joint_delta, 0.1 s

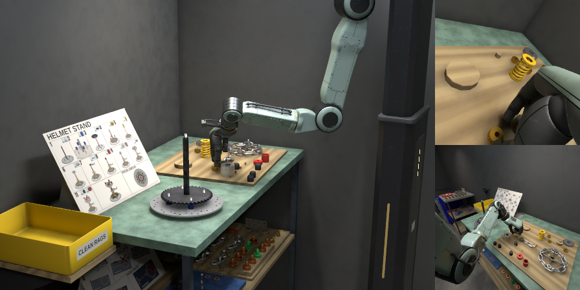R joints -36 6 97 -39 -93 82, 533 171 54, 9 3 -100, 64 -77 4, 19, tips 20 30 148, 20 82 150, 8 53 90, -13 49 80. Torso joints 777. Camera -607 2163 763, 48 -84 -27, -87 -49 0

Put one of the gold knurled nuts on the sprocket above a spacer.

R496498496494506509499t500500500i500501500m500500500r500500500
